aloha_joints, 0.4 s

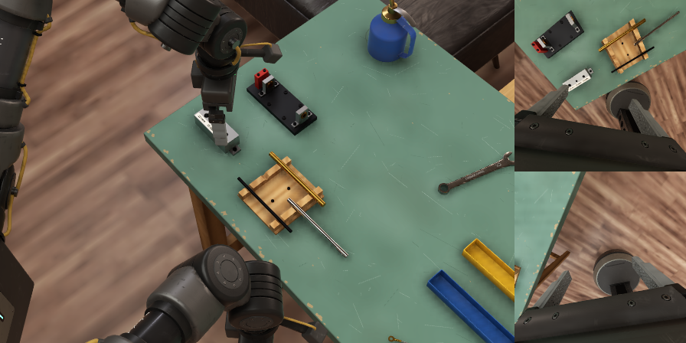R joints 128 -18 -127 75 -49 47 -172, 521 80 107, 0 0 -100, 0 -100 0, 110. L joints -19 137 20 108 -68 39 132, 432 463 186, 0 0 -100, 0 -100 0, 110. Torso joints 560. Camera 587 -280 1231, -7 51 -86, 100 8 -4
[-0.324, 2.383, 0.345, 1.890, -1.187, 0.679, 2.307, 1.00, 2.237, -0.312, -2.213, 1.304, -0.858, 0.821, -3.001, 1.00, 0.560]

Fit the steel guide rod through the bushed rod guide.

[-0.319, 2.388, 0.346, 1.884, -1.194, 0.689, 2.301, 1.00, 2.244, -0.311, -2.212, 1.302, -0.860, 0.829, -3.003, 1.00, 0.518]
